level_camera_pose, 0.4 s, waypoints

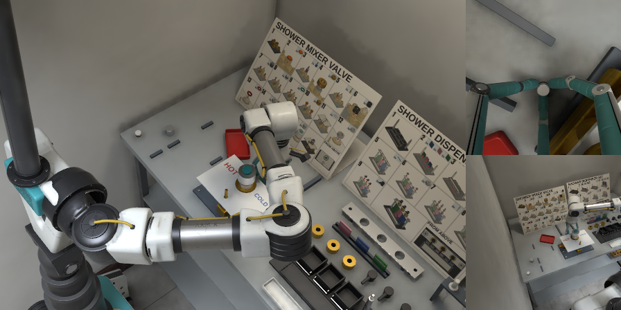R 170 1400 987, 0 100 0, -77 0 -63, 17, tips 0 -15 199, 13 7 200, -13 8 200. Camera 1417, 3 79 62, 100 -4 0
R543850497500600500423500437017t500500500i500500500m500500500

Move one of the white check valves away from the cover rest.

R543850497500600500423500437000t500506498i491495497m509495497
